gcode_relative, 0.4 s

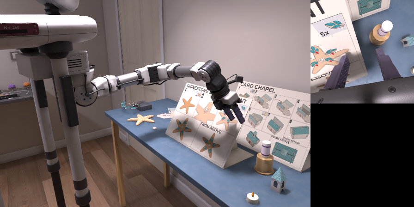R 641 -484 202, 42 -29 -86, -34 -93 15, 50. Base. Camera -177 -952 555, 62 72 -30, 75 -66 -4

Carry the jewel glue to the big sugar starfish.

G91 G1 X-2.8 Y-81.4 Z-23.5 A4.8 B-6.5 C10.2 S49.9
